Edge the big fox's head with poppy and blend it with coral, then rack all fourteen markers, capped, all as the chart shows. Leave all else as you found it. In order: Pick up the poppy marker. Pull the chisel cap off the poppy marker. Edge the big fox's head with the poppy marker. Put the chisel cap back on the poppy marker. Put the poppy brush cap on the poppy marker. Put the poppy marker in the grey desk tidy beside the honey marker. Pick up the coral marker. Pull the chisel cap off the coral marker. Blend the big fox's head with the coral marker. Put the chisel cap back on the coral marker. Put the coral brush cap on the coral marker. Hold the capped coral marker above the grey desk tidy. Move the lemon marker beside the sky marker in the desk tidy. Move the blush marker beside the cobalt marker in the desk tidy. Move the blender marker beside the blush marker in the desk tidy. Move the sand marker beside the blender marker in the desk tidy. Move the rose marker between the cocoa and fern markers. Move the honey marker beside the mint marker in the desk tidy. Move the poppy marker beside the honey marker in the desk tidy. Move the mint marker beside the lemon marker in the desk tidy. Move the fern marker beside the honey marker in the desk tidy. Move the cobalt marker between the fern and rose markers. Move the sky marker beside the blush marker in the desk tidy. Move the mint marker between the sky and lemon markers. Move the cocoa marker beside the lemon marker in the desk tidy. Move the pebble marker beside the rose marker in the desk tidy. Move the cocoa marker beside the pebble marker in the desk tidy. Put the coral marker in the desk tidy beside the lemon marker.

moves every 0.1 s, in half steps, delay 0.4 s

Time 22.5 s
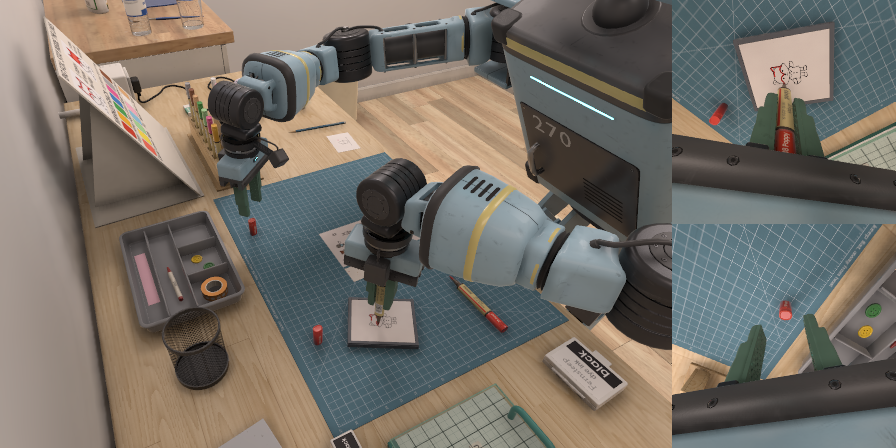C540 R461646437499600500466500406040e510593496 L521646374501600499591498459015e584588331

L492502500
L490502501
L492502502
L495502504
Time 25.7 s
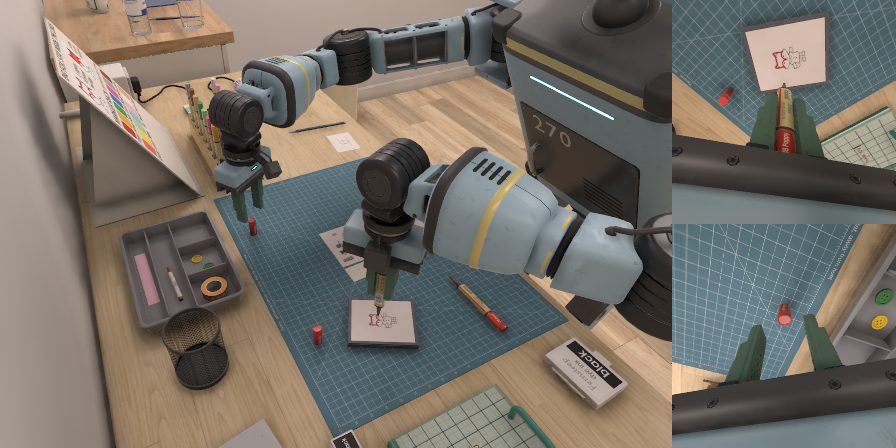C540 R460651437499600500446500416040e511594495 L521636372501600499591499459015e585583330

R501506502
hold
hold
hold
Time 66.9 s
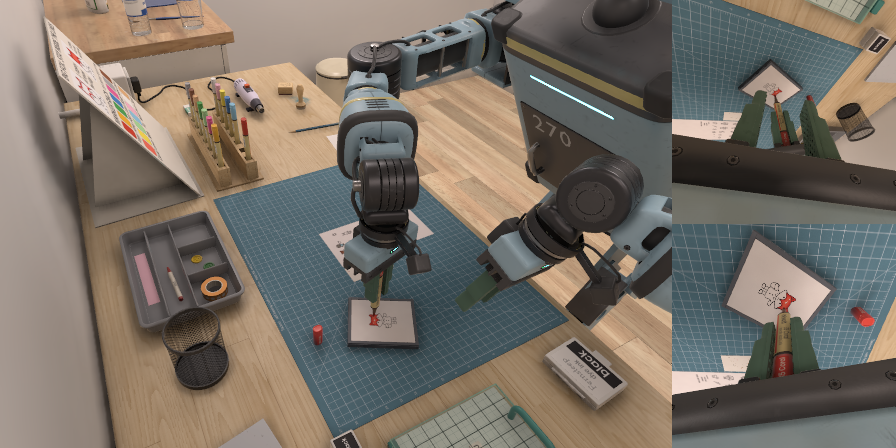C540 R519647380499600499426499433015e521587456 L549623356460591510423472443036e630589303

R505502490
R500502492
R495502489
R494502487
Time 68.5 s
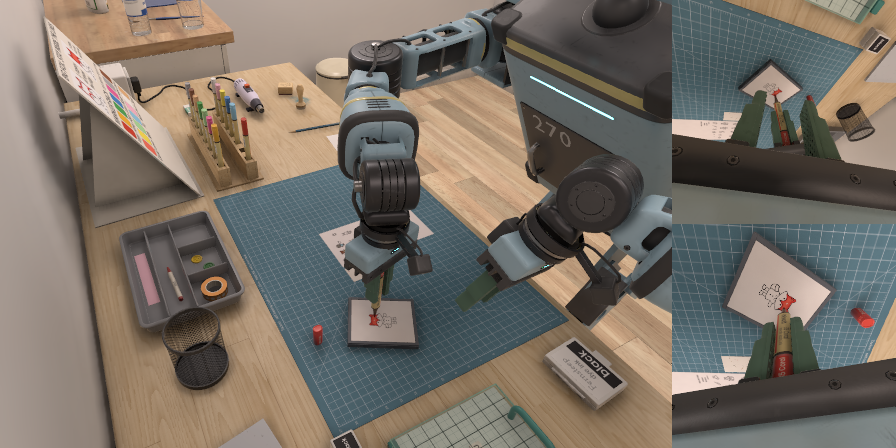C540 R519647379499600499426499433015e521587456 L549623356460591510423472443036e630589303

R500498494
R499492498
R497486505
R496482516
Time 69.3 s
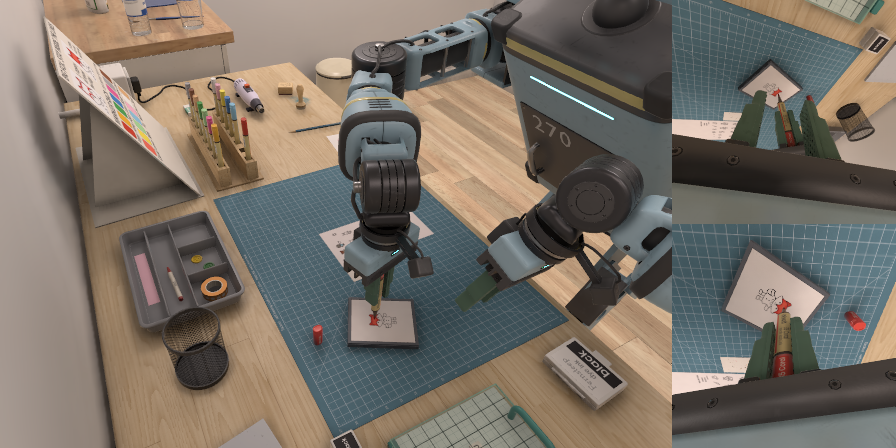C540 R519645377499600500426499433015e523586453 L549623356460591510423472443036e630589303

R499498502
hold
hold
R500488500 L492502502498508499504
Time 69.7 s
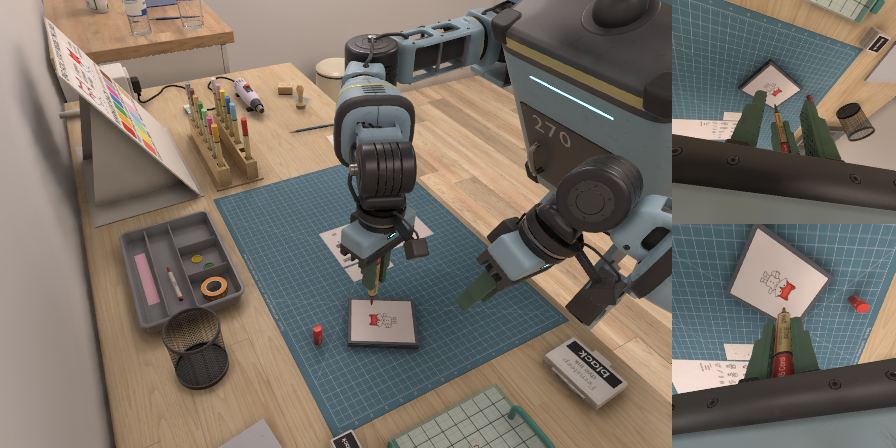C540 R518641382499600500426499433015e520584458 L549623356460591510423472443036e630589303

R499472504 L483506505491520498500
R496458522496500501500 L469514507484536496500e461496509
R491454542490500503500e473472558 L457520510478552496500e446496515
R486448566485500506500e465468589 L448524515474562495500e437498520
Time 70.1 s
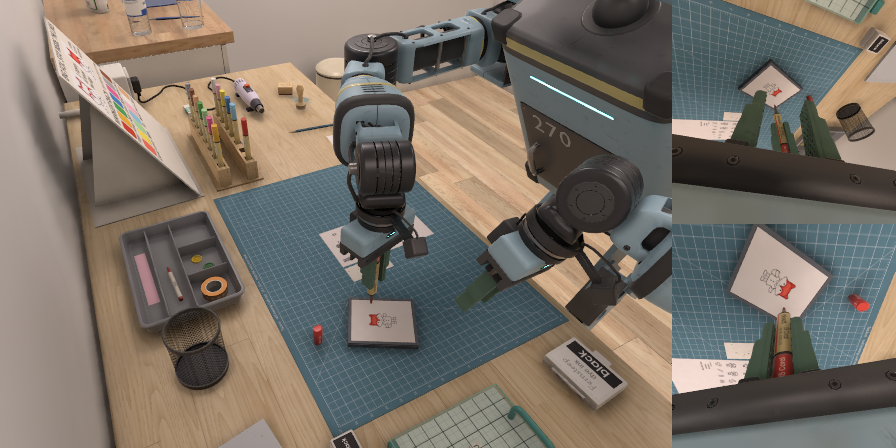C540 R518641382499600500426499433015e519584459 L549623356460591510422472443037e630589303

R484446584483500507500 L448524515474564495500
R485444592483500507500 L457520510478554496500
R486442596483500507500 L469514507485540498500
R485442594481500507500 L476510505489532497500
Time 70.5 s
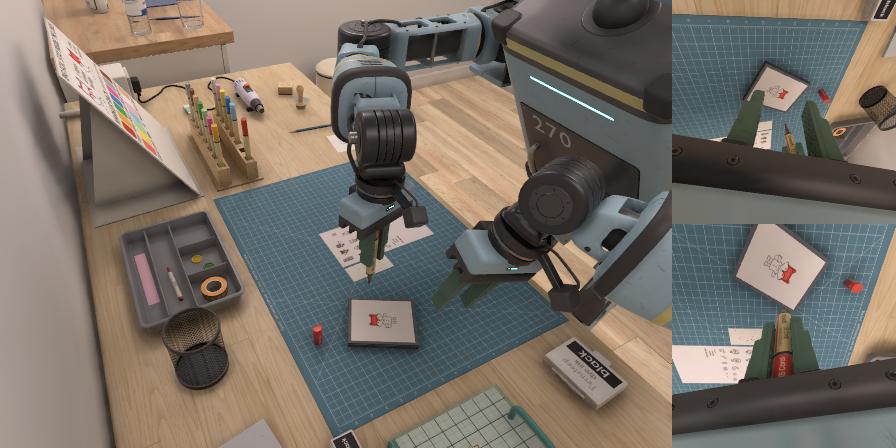C540 R516632388497600495426494433015e516580465 L542626358466594510408469474040e622589306

R483442594481500507500e501482629 L475510507489532497500
R483442594481500507500e512480623 L465514510486544496500
R483442594483500507500 L457518510484554496500
R486448587483500507500 L461518509484548496500
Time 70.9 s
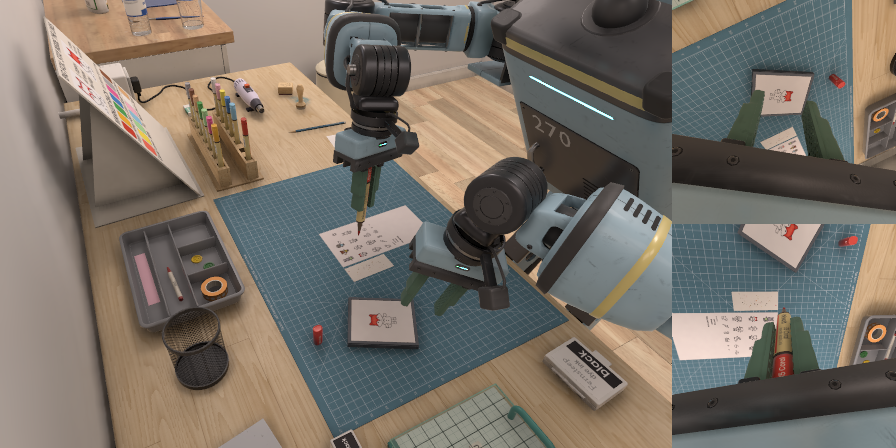C540 R513620408491598481427481434015e510576490 L533630360472596508405472513040e611589310

R489454576485500506500 L471514506489538497500
R493466554491500505500 L476512505491532496500
R494480531494500502500 L474512505491534496500
R496490514 L465516508490544495500
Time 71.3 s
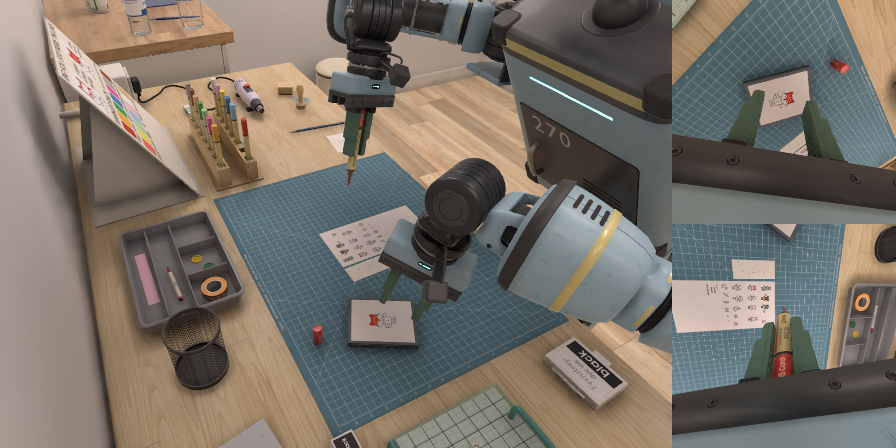C540 R510608428486594468429468438015e512572517 L526633362478597507414478546040e603589315

L457518510490554493500
L461516509490548495500
L471512506493538496500
L476510505493534498500
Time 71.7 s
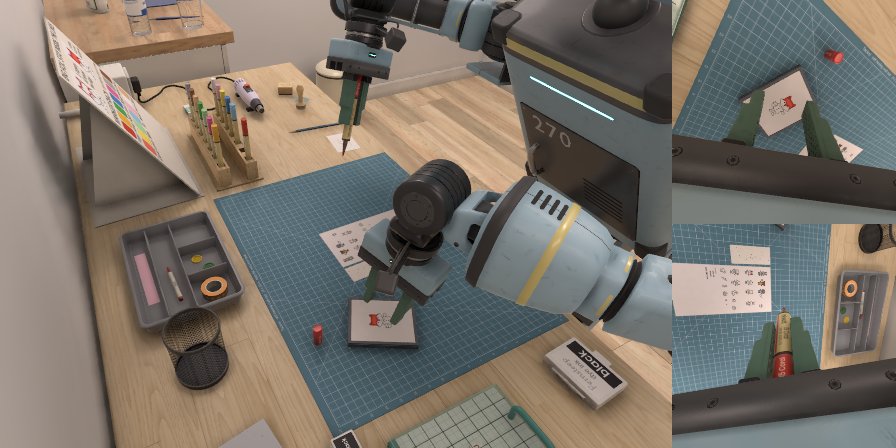C540 R509601438483591461430461441015e517573532 L520636363483598505429484569040e596589320

L474510505495536497500
L461516509492550494500
L449522510491564490500
L448522513493568490500
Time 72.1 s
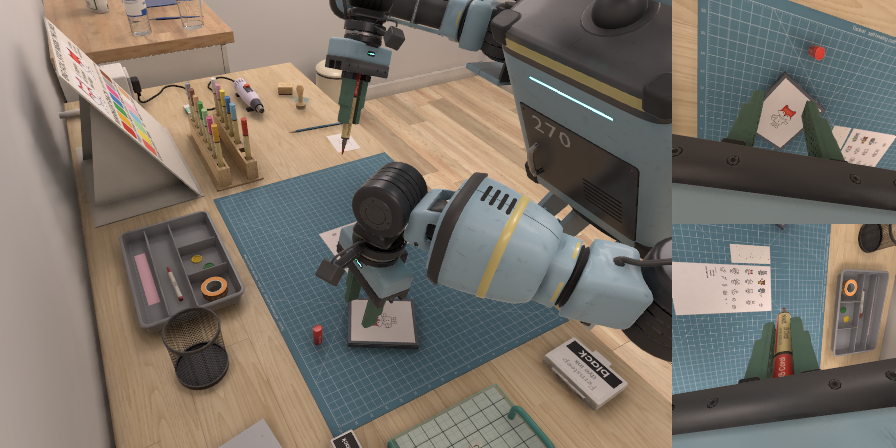C540 R509601438483591462429461440015e518573533 L512639365489599504455492589040e587589328

L451520512493564491500
L465514508494546493500
L478510504497530497500
L490504501498514499500
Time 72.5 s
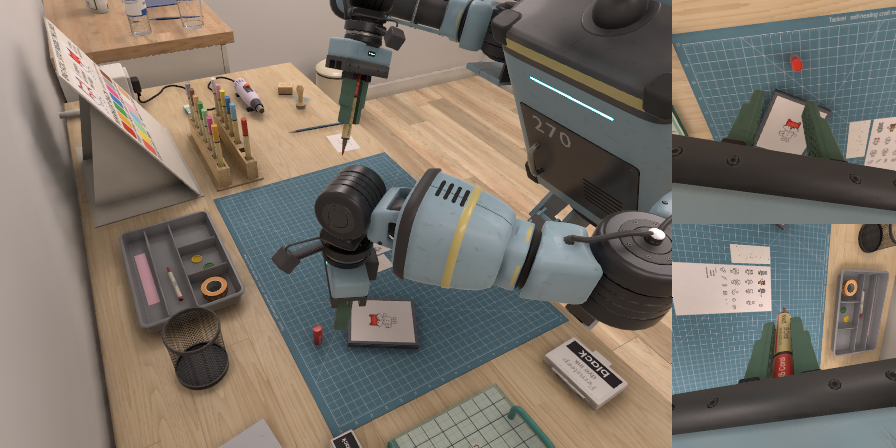C540 R509601438483591462429461440015e518573533 L503643367496600502493498600040e579589338

hold
L500500500500500500500
L500500500
hold
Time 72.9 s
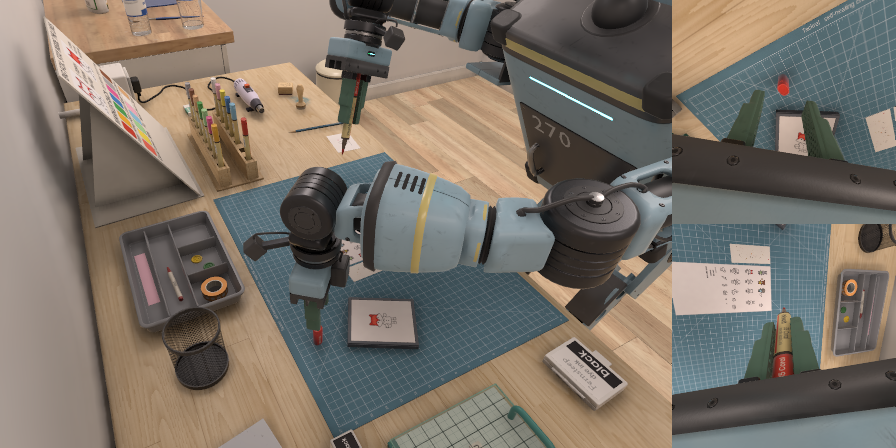C540 R509601438483591462429461440015e518573533 L497646369501600500523499597040e572589352

hold
L500504500500510500500
L500508500500522500500
L500514500500538500500
L500520500500554500500
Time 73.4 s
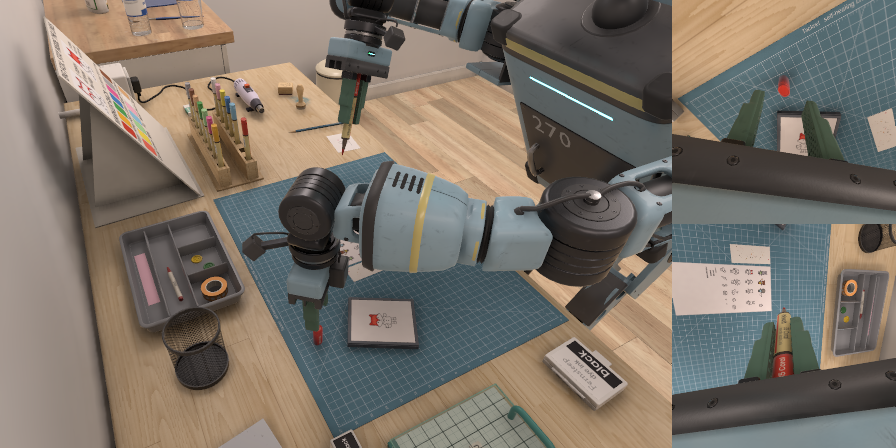C540 R509601438483591461429461440015e518573533 L497646368502600500524500597040e571589353

L501526498500566500500
L501528498500566500500
L501534498500550500500
L500538500500530500500
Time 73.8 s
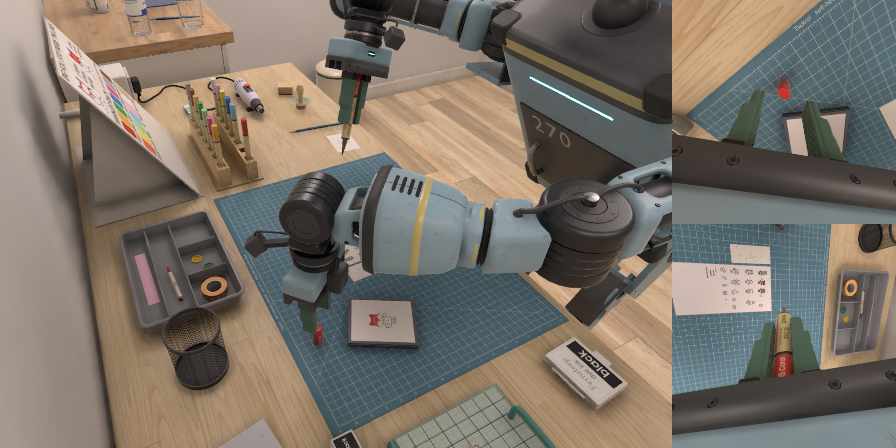C540 R509601438483591462429461440015e518573533 L497648368501600500544499590040e571589353

L500536500500514500500
L500530500
L500516500
L500504500
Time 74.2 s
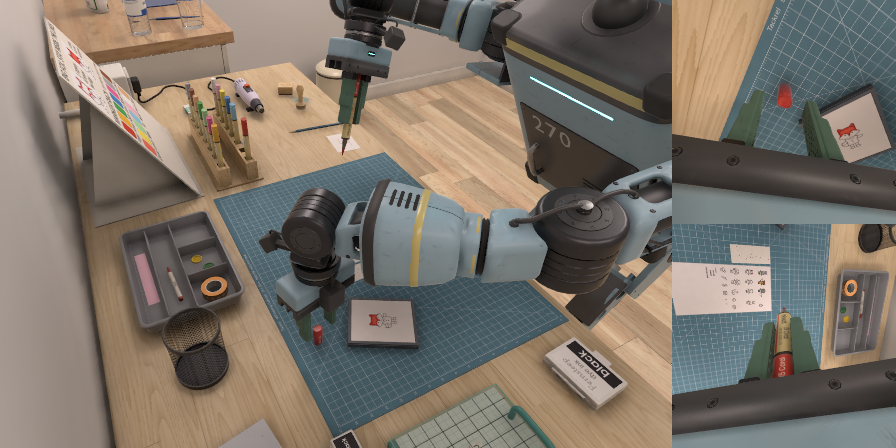C540 R509601438483591462429461440015e518573533 L497655368501600500576499565040e572592353

hold
hold
L500500500500500500460
hold
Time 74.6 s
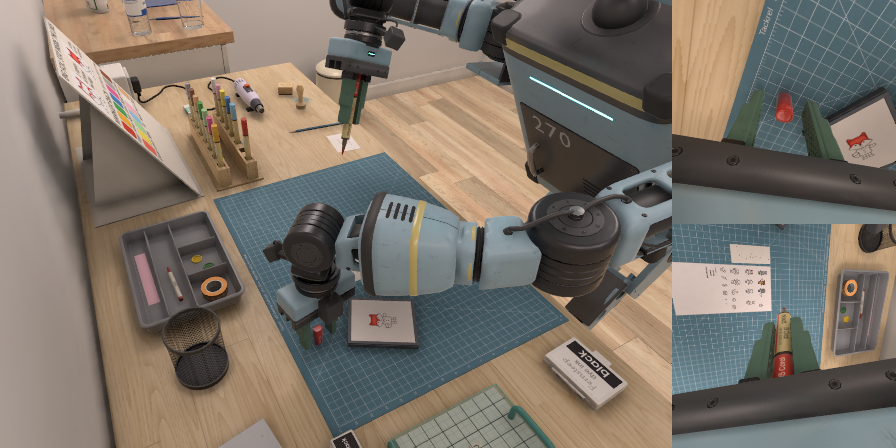C540 R509601438483591462429461440015e518573533 L497660368501600500579499562040e571596354

hold
hold
hold
hold
R502502499 L500498500
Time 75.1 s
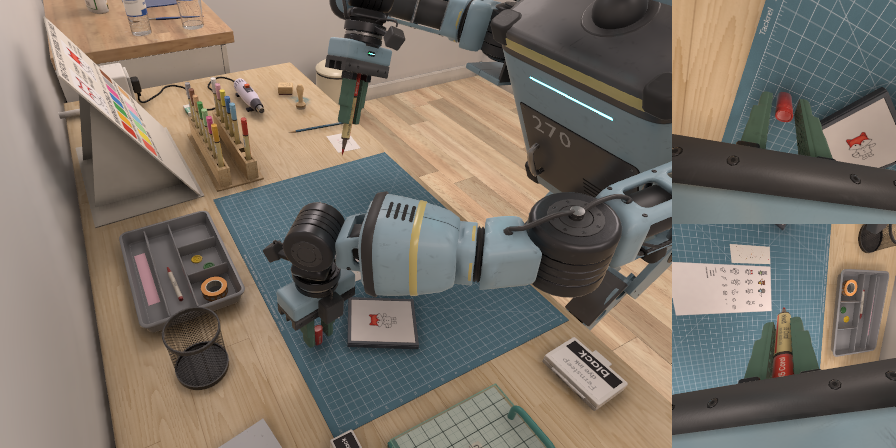C540 R509601438483591462429461440015e518573533 L497660368501600500579499562018e571596354

R502508493493502496500 L500486500
R504516484484502488500 L500468500502500499500
R509528474471502477500 L504444501507500502500
R514540463458502468500e517546537 L510426505512502507500
R516546456452500462500 L524424512527504513500
R518544455451500460500 L537430519543506519500
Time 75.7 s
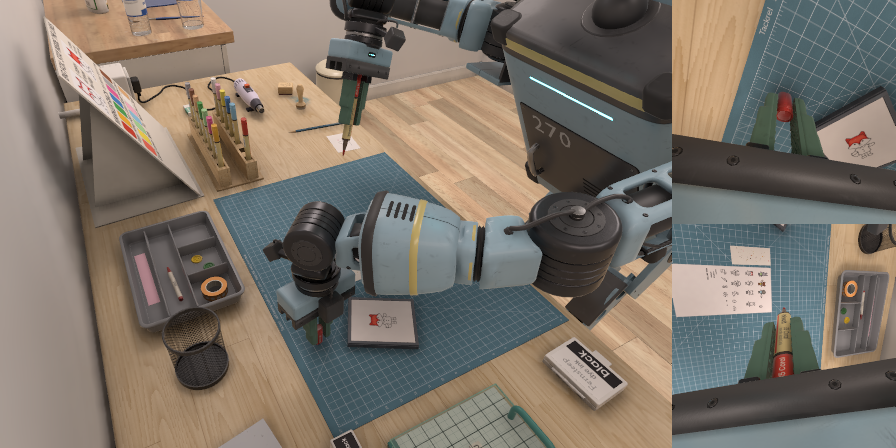C540 R509602437484590460429461442015e518573533 L497659368501600500579499562015e571595354

R514538463459500466500 L547440520553508524500
R510528470467500472500 L550444521558508529500
R508522477474498474500 L552450522559508531500
R509522481477498477500 L554458522559508531500
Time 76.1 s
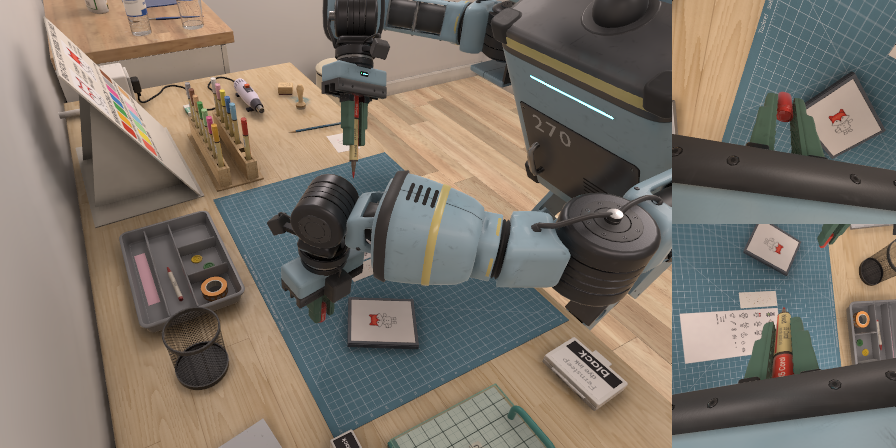C540 R512609430502577437420463453015e520583539 L499644370496599510580497560015e576589343

R511526474473494470500 L549468519554506530500
R515534466464492460500 L544478516550504529500
R514540463458490454500 L534486511538504522500
R514542463457488450500 L527492507528502517500
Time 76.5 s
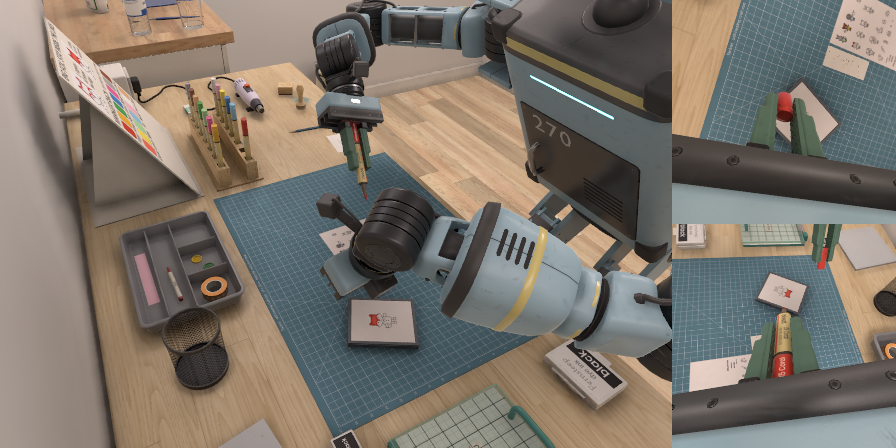C540 R514616423518557419413471461015e523593542 L510632374478585548584492553015e594597323

R516534460463490457500 L527496509530502518500
R518526460472492468500e524588447 L539500512540504524500
R519514463485496484500e518564455 L549504513549504532500
R516504468e512540468 L551510510551502533500
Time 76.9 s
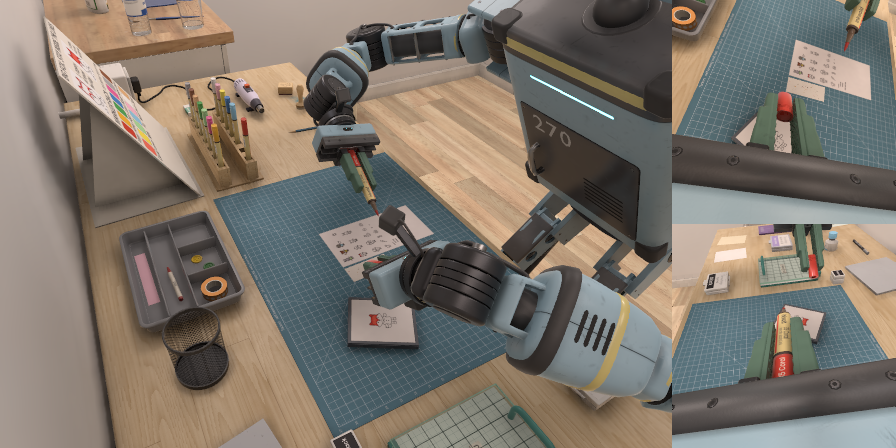C540 R517623417534529410409486461015e525608538 L519627377465558574588492547015e611609315

R509500481 L542514515543500527500
R502500493500500500500 L523510523531498520500
L506506529518500512500e510534526
L494502529e492514515
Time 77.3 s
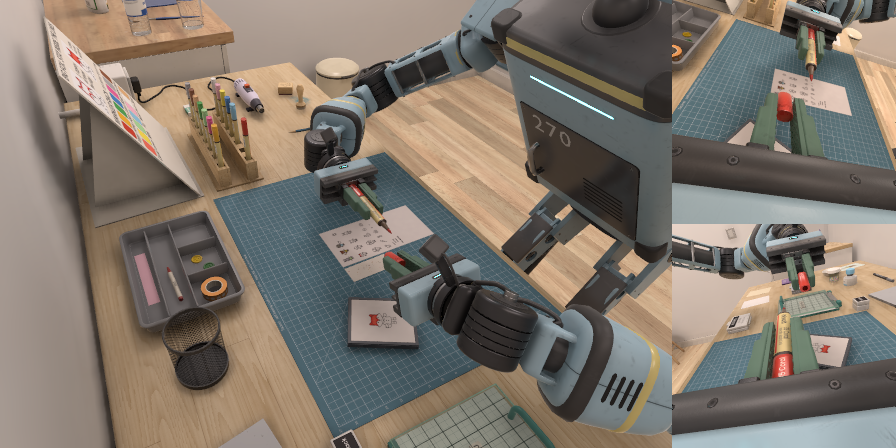C540 R520629409543501410410499457015e530627528 L527626379459529587590496544015e624622316

L492500521e487504506
L496502509500500500500e494502502
Le500498500
hold
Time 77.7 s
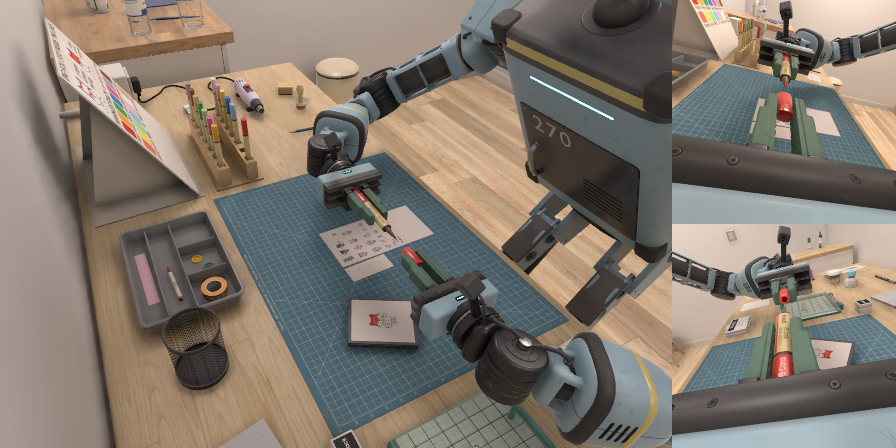C540 R521629406543500410410500457015e531630526 L533628384457500590590500543015e633635322

hold
hold
R503500495 L497500505
R505498490 L495502510498502501500
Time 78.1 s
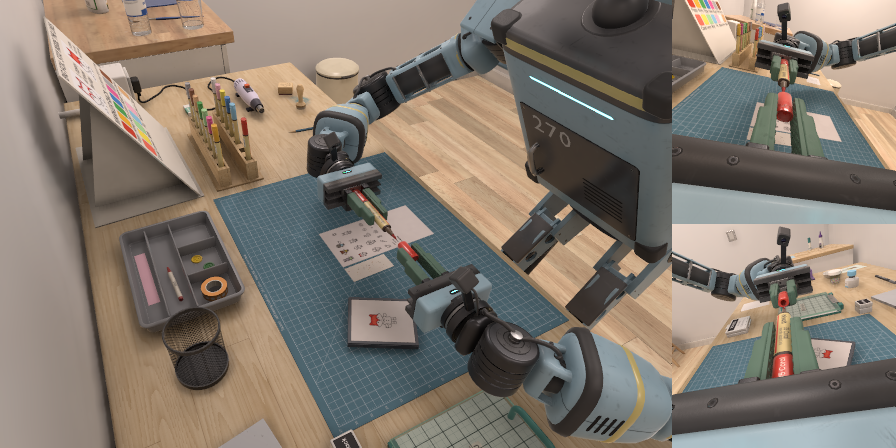C540 R521629406543500410410500457015e530630526 L532628386457500590590500543015e631635323

R507498488 L493502512
R506500486 L493500512
R506500486 L494498514
R506500486 L494500514
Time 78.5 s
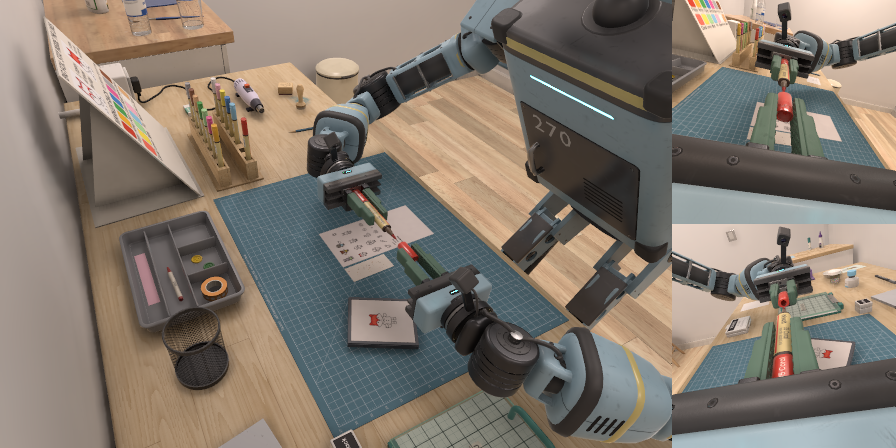C540 R521629406543500410410500457015e531630525 L532628386457500590590500543015e631635323

R506500486 L494500514
R506500486 L494500514
R506500486 L494500514
R512500482 L492500521
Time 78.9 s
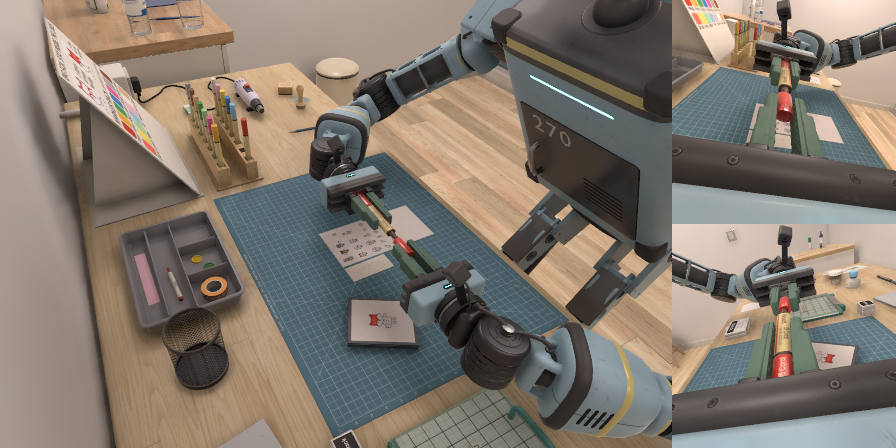C540 R523629403543500410410500457015e530630523 L530628389458501591591500542015e629636324

R514498477 L491500527
R518498474 L492498529
L492498531
hold
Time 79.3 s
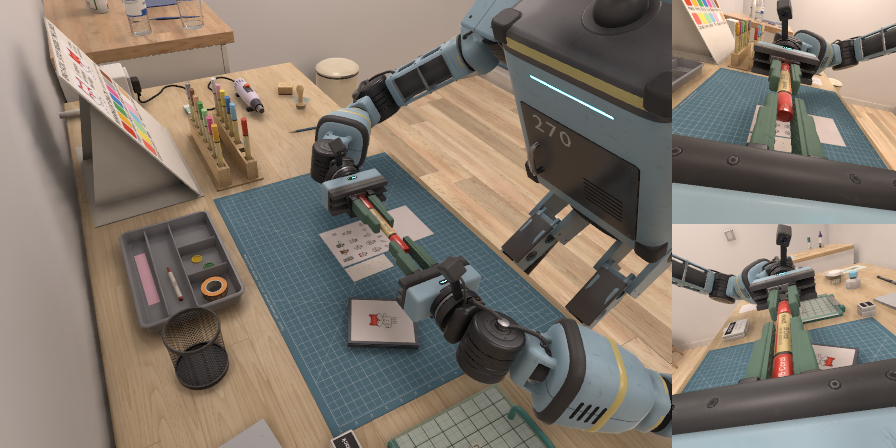C540 R523629401543501409409500457015e530630522 L529629391457501590590500543015e628636325

hold
R516500485 L498500523
R514500492 L502500516
R508498498 L502498508
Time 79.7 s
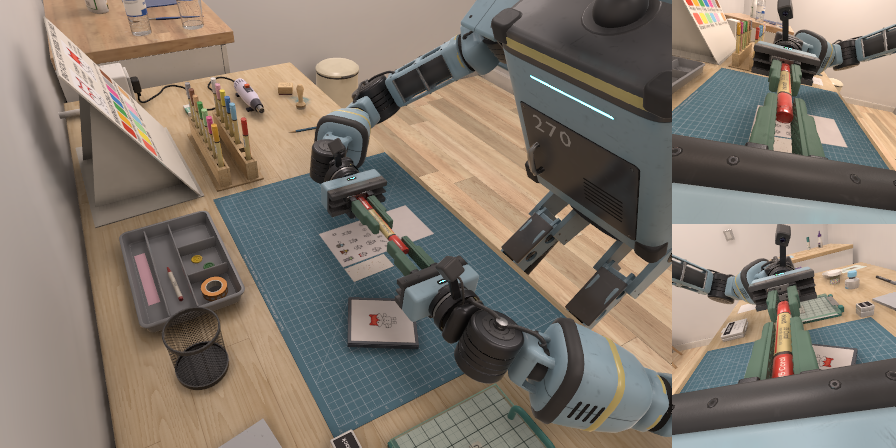C540 R523629400542501409409499458015e530630521 L528629391457501590590500543015e627636325

R502498501 L502498499
R501500502 L501500498
L501500498
R499500502
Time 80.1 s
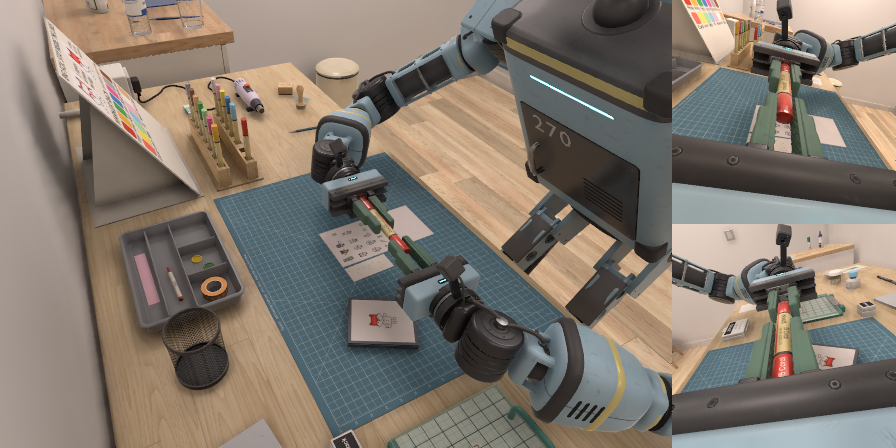C540 R524629401543501410410500457015e530631522 L529629391457501590590500543015e627636325

hold
hold
R499500502500500500525
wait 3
R496500507 L504500493
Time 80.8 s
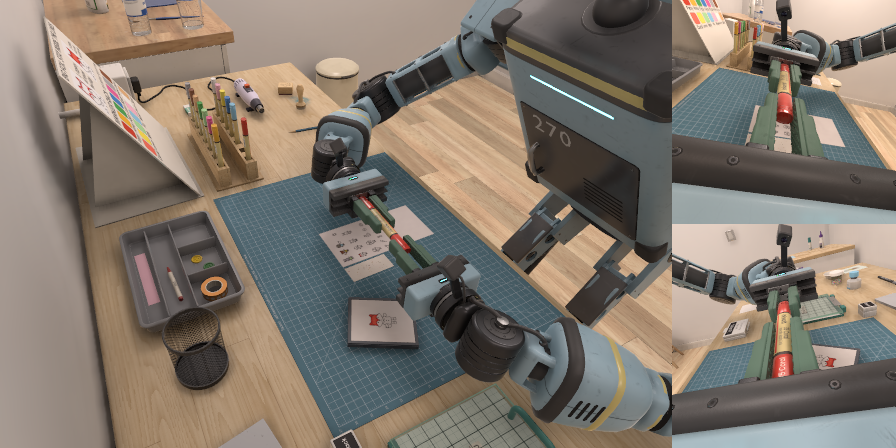C540 R524629401543500410410500457015e530631522 L529629392458501591591500542015e627636325

R490500522 L510500478
R481500541 L519500459
R470500563 L529500442498500499500
R466498564503498510489 L530494437487500489500
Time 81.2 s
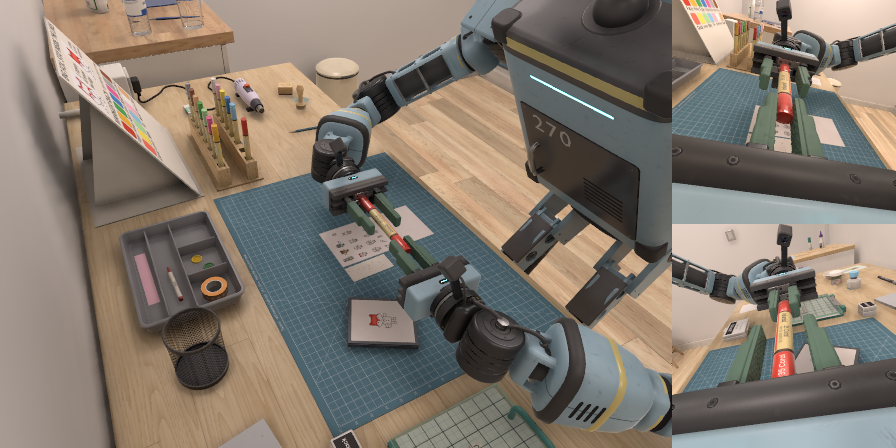C540 R524629401543500410410500457040e530631522 L529628391458501591591500542015e627636325

R468496547508494527500 L525488449469498478500
R470492527513492546500 L518482460454498470500
R469490515520488563500 L517478464448498465500
R466488512523484573500e457428496 L518476462446498464500
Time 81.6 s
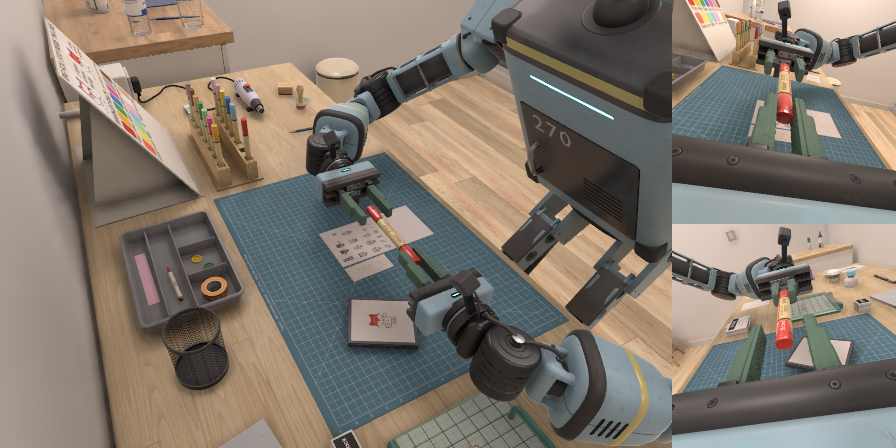C540 R520629409543501410410500457040e531629528 L533628383457501590590500543015e633635322

R464488512523480573500 L520478461446496465500
R468490513520482561500 L517482464454494470500
R476492509515484544500 L511484474467496478500
R481494507514484534500 L510486478472496481500
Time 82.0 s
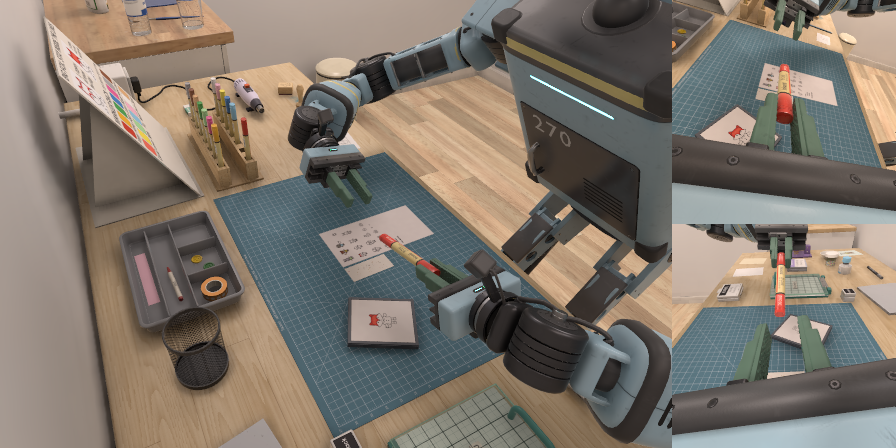C540 R513628417544522413416476451029e527620531 L538625374460536584589495545015e634616310

R479492508516482535500 L512484476465496479500
R476490509518476543500 L516478468455494473500
R470488513523468550500 L519472459447492469500e450432506
R468486513524466547500 L520470455443490468500
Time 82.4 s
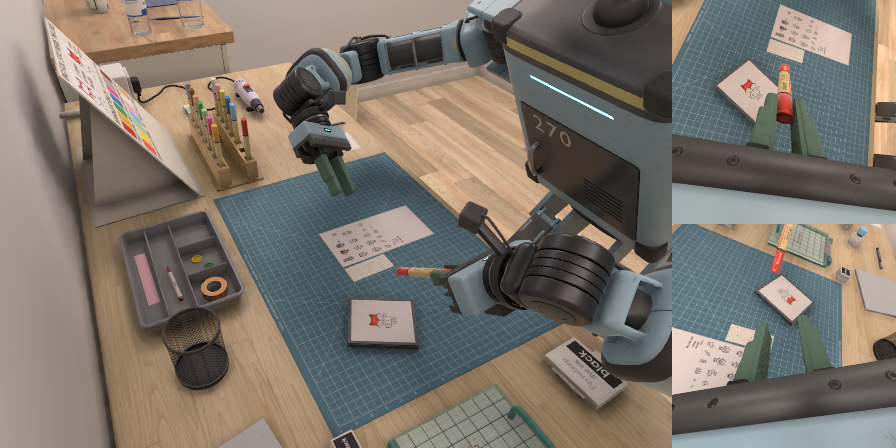C540 R506625419538553424440451436029e520609529 L541621366469570565586492550015e629602306

R476490511520472534500 L522468454443490468500
R480492510516476527500 L521472463451492474500e454442520
R480490510518474528500 L513478473463494481500e471444515
R475486513524464533500 L508488483480498489500e488458508
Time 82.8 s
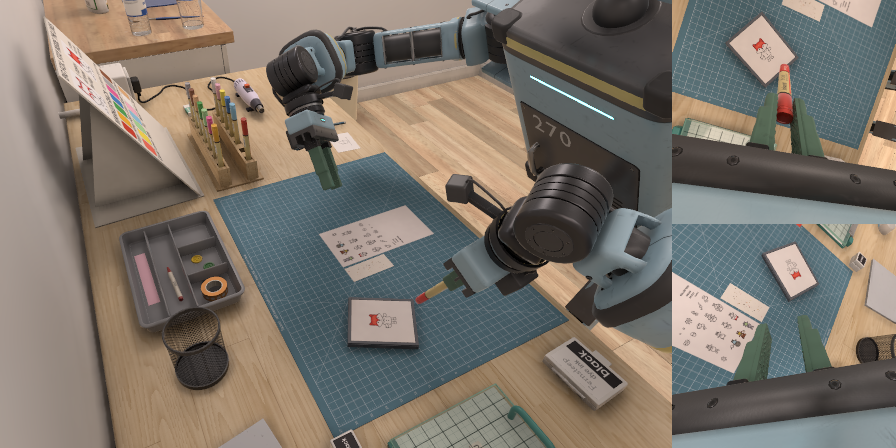C540 R501623421531573439469447421029e516601523 L545617359482591538582492557015e621591306

R467484516533452536500 L504496493493500496500e495484504
R461478517538446539500
R461478517540446537500
R467482516534454530500
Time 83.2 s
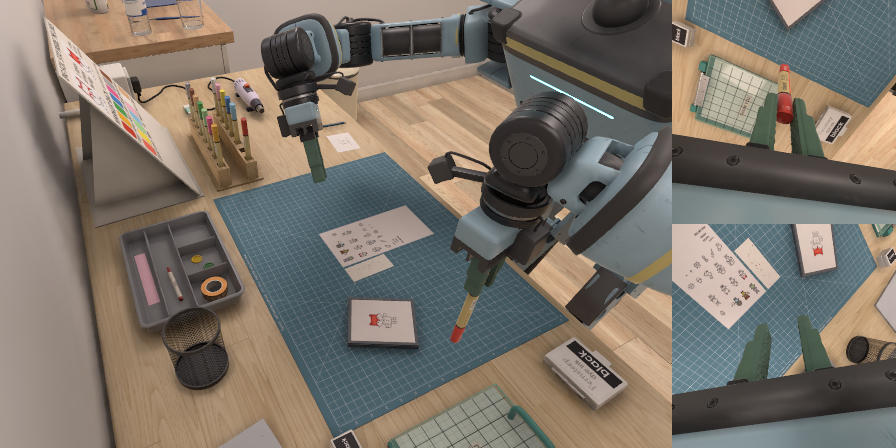C540 R496621424522587456499455411029e513594516 L549610351499600503577499564015e612577310

R478486510524468518500e498458471
R488492508513482511500e500470485
R495496504505494505500e500488494
hold
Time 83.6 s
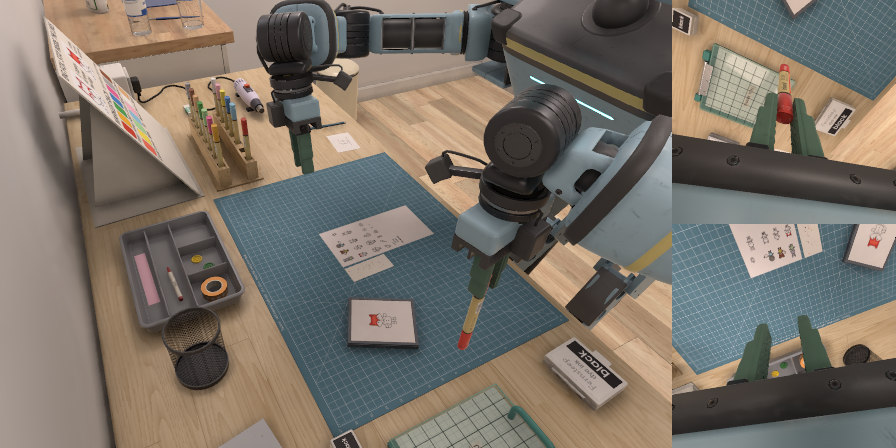C540 R488617428508599487542485410029e510584504 L549610350501600499577500564015e611575310

hold
hold
hold
hold
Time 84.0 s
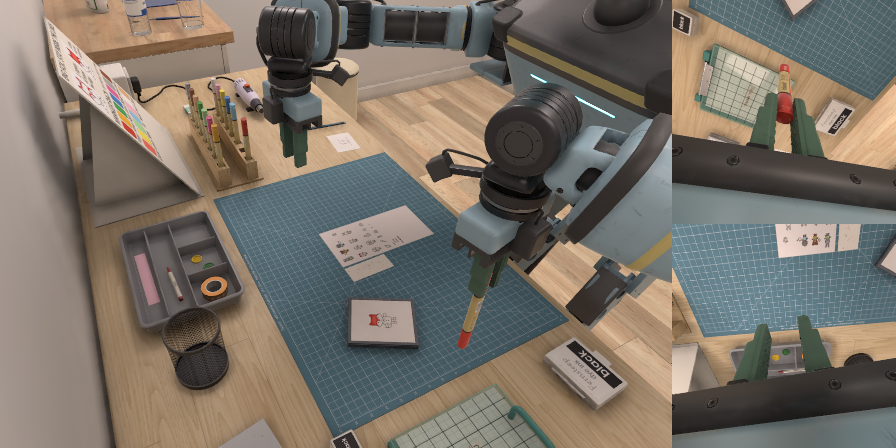C540 R485614429499600499556500417029e510578500 L549609350500600500577500564015e611575310

B500498500
B501495499
B502491498
B503487497
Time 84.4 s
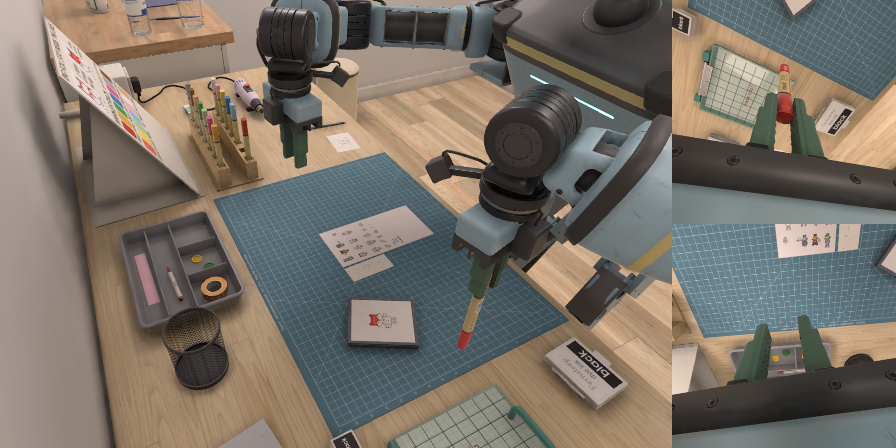C540 R485615429499600500556500417029e510579500 L549610350501600500577500564015e611575310

B503483496
B504480495
B504477495
B505474494
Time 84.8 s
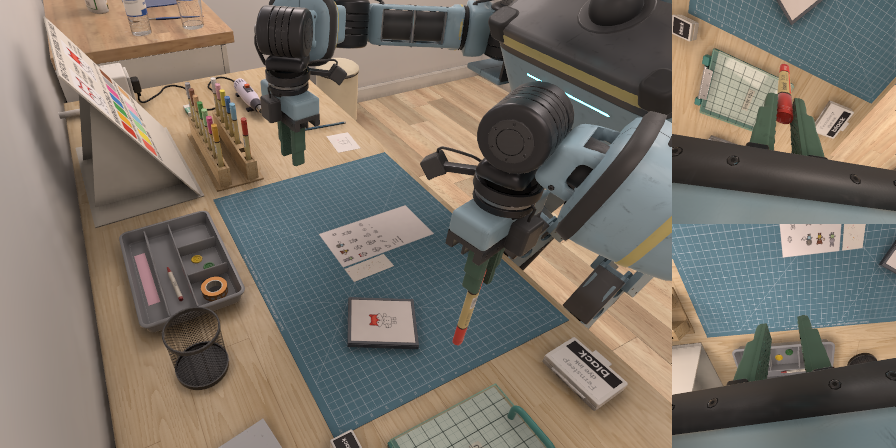C540 R483615432499600500556500417029e509579502 L547610353500600500577500563015e610575312

B506472493
B506469493
B506467493
B507465492
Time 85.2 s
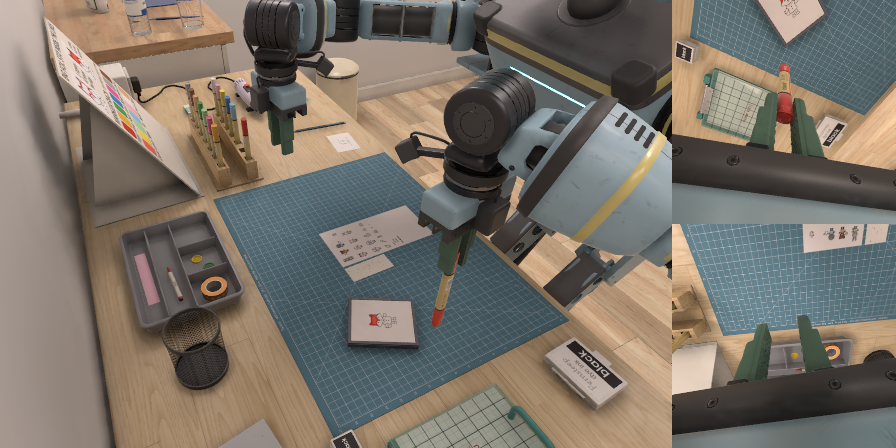C540 R478615441499600500554500416029e504579510 L540610361501600500578500562015e603575319

B507464491
B508462491
B508461491
B508461491
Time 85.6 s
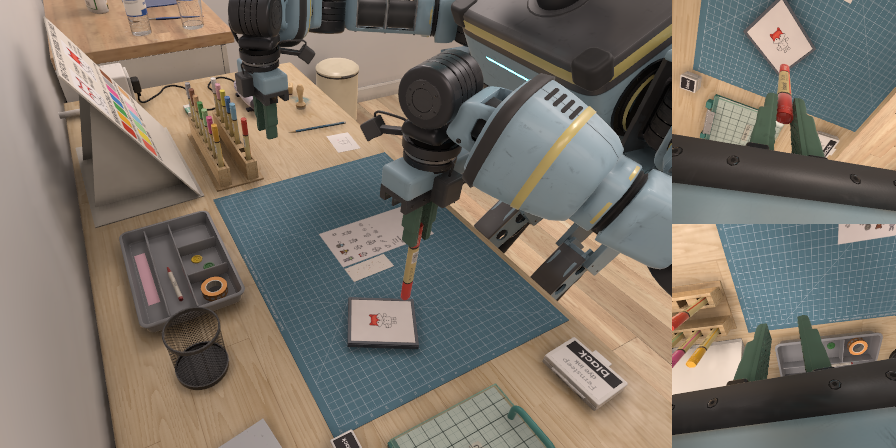C540 R469615456499600500552500415029e498579524 L530610375501600500580500561015e592575330

B507460491
B507461491
B508462491
B508462492
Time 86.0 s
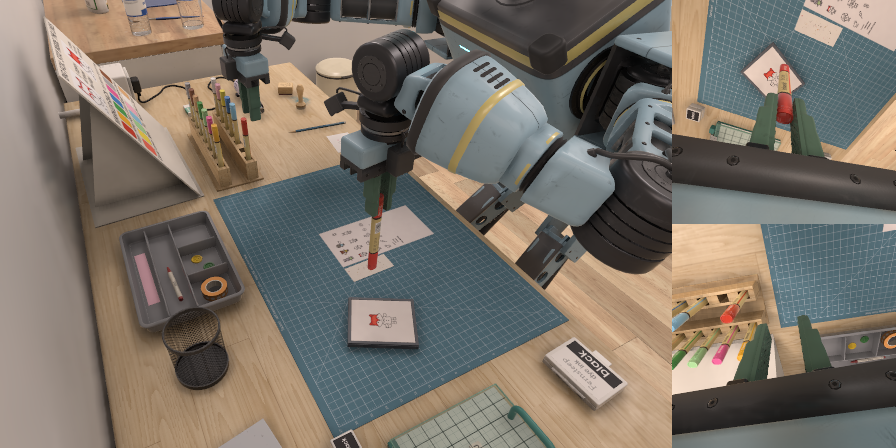C540 R459615474499600500550500413029e490579541 L518610391501600500581500558015e579575345

B507463492
B507466492
B506468492
B506470493
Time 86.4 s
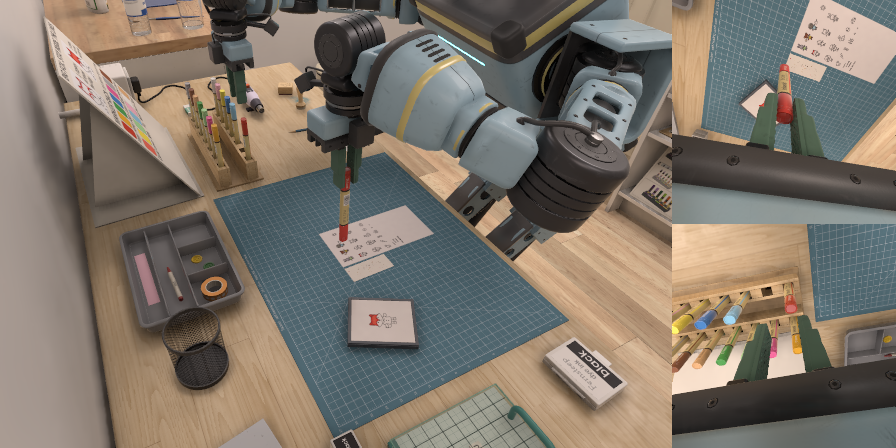C540 R450615492499600500548500412029e482579558 L506610408500600500583500556015e566575360

B505473494
B505476495
B504479495
B504481496
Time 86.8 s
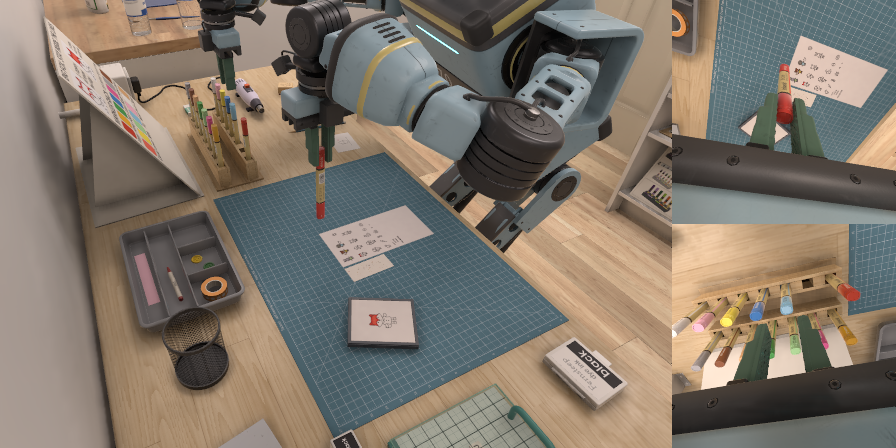C540 R442615509499600500546500411029e475579574 L497610423501600500584500554015e555575374

L500500500 B503485496
R500500500 B502489497
B502493498
B501496500
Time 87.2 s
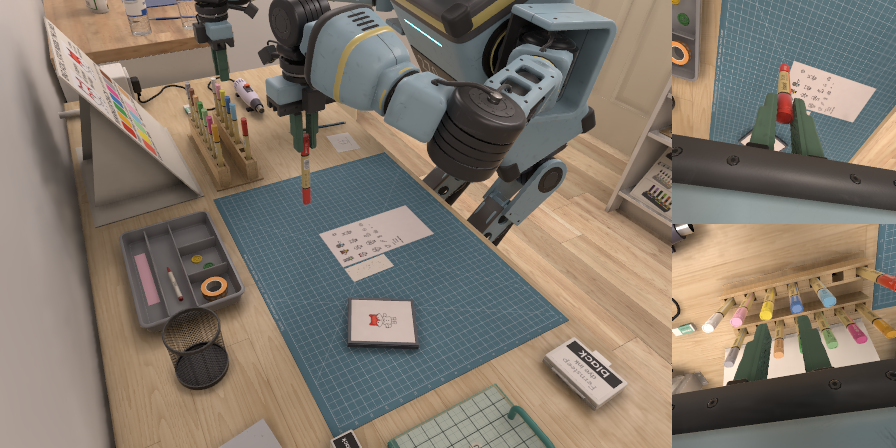C540 R437615520499600500544500410029e471579586 L490610433501600500585500553015e547575384

hold
hold
hold
hold
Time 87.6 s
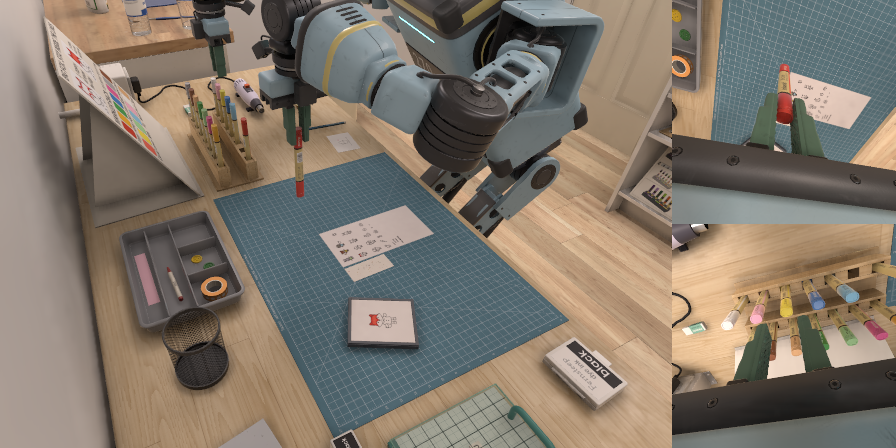C540 R435615525499600499544500410029e469579592 L487610438501600499585500552015e543575389

hold
R501506496
R500514494
R500524494500498500500
R499524498
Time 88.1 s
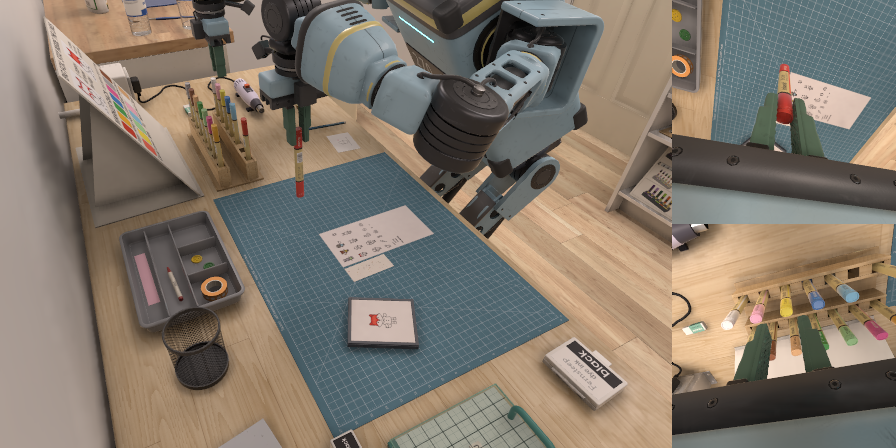C540 R435615525499600500544500410029e469579592 L487610438500600500585500552015e543575389

R500516500500500500500
hold
hold
hold
